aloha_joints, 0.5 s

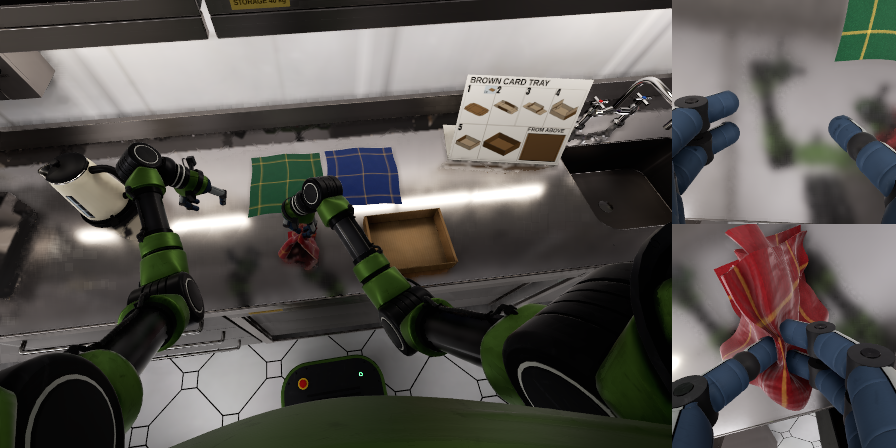R joints -23 13 84 31 -72 126, 536 29 110, 0 -1 -100, -28 -96 0, 0, tips 0 -11 145, 12 5 147, -12 5 146. L joints 15 27 73 42 -103 79, 640 293 168, 13 -1 -99, -4 -100 1, 60, tips 0 39 146, 12 -38 146, -12 -38 147. Torso joints 840. Base. Camera 100 -8 928, 48 -7 -88, -15 -99 0
[0.266, 0.474, 1.277, 0.729, -1.799, 1.373, 0.47, 0.000, 0.039, 0.146, 0.012, -0.038, 0.146, -0.012, -0.038, 0.147, -0.400, 0.235, 1.470, 0.542, -1.260, 2.206, 0.00, 0.000, -0.011, 0.145, 0.012, 0.005, 0.147, -0.012, 0.005, 0.146, 0.840, 0.000, 0.000, 0.000]

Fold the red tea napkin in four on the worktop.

[0.266, 0.474, 1.277, 0.729, -1.799, 1.373, 0.48, 0.000, 0.040, 0.146, 0.012, -0.038, 0.146, -0.012, -0.038, 0.147, -0.387, 0.243, 1.617, 0.542, -1.415, 2.240, 0.00, 0.000, 0.018, 0.128, 0.012, -0.018, 0.133, -0.012, -0.019, 0.133, 0.840, 0.000, 0.000, 0.000]
